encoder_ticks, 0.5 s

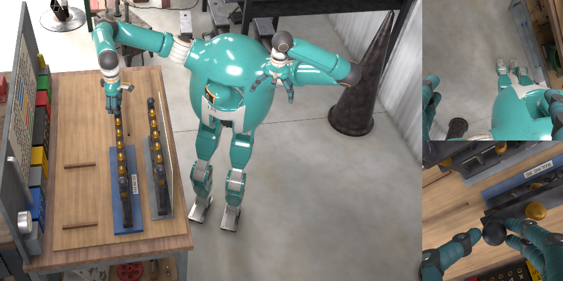R joints 119 91 -88 98 -64 102 -152, 416 -365 1151, -4 2 -100, 100 9 -4, 29, tips 0 -23 145, 12 23 146, -12 24 146. L joints 132 80 -64 112 -42 113 -15, 276 208 1275, 0 0 -100, 0 -100 0, 126, tips 0 75 145, 12 -74 147, -12 -74 147. Torso joints 474. Base. Camera 1637 293 2446, -66 -15 -73, -28 96 6
3403,3081,1048,3159,1317,3207,319,29,0,-23,145,12,23,146,-12,24,146,3546,2958,1314,3327,1571,3336,1879,126,0,75,145,12,-74,147,-12,-74,147,474,0,0,2048

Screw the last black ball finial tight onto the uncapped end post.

3409,3079,1044,3156,1314,3214,124,33,0,-25,145,12,23,146,-12,25,146,3549,2958,1315,3326,1572,3338,1880,126,0,75,145,12,-74,147,-12,-74,147,473,0,0,2048
